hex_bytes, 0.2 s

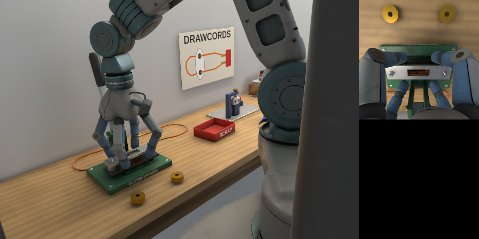R -138 289 571, 0 100 0, -100 0 8, 70, tips 0 -44 157, 44 0 157, 0 45 158, -45 0 157. Camera 1197, -2 35 94, 100 7 0

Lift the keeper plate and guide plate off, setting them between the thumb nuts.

7FB7FF8BF8008008009F88008348017D28008008007C380182D800801
